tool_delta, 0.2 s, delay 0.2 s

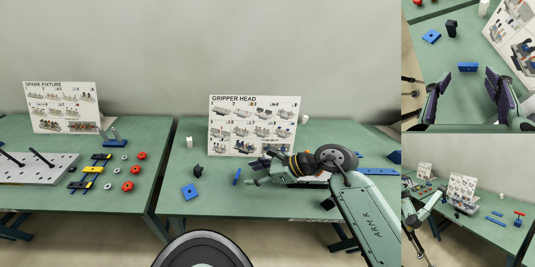R 195 450 286, -55 77 32, 50 0 86, 72. Base. Head 1 41. Camera 538, 0 65 76, 100 0 0

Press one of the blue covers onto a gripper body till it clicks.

R501500523
